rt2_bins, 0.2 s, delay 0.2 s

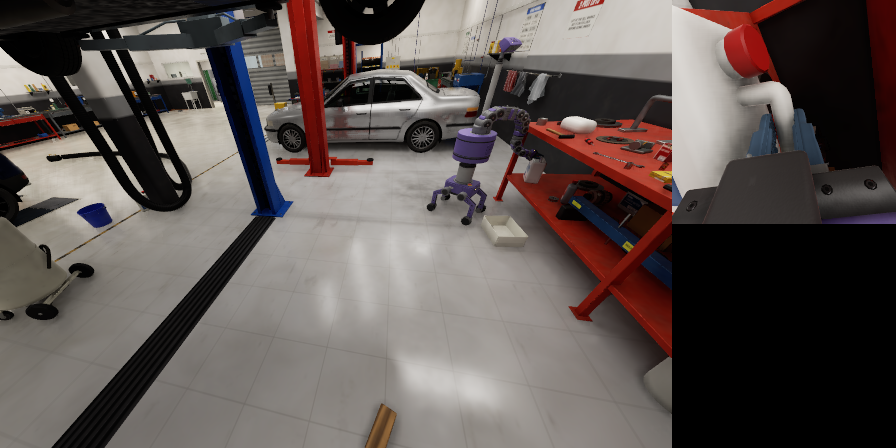R 493 541 631, 75 61 -25, 30 1 95, 21. Base. Camera 892 -2541 1580, -64 50 -58, 65 76 -7

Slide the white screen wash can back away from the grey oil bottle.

0 128 129 128 128 128 128 254 128 128 128
